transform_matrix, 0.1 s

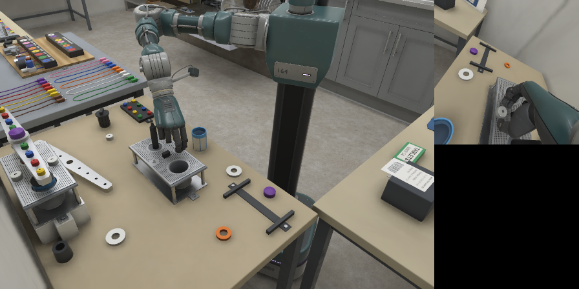R 425 -236 900, -2 0 -100, 71 70 -1, 30, tips 15 24 125, 24 69 125, 6 69 126, -10 40 66, -22 39 59. Base. Camera 1062 175 1458, -73 -33 -60, -40 91 -1
matrix: -0.701 0.713 -0.016 0.425 0.713 0.701 0.000 -0.236 0.011 -0.012 -1.000 0.900; gripper: 0.030; thumb: 0.015 0.024 0.125; index: 0.024 0.069 0.125; middle: 0.006 0.069 0.126; ring: -0.010 0.040 0.066; little: -0.022 0.039 0.059
base: 0.000 0.000 0.000

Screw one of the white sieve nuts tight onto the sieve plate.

matrix: -0.914 0.406 -0.006 0.426 0.406 0.914 0.003 -0.236 0.007 0.000 -1.000 0.899; thumb: 0.014 0.024 0.124; ring: -0.010 0.041 0.066; little: -0.021 0.039 0.059
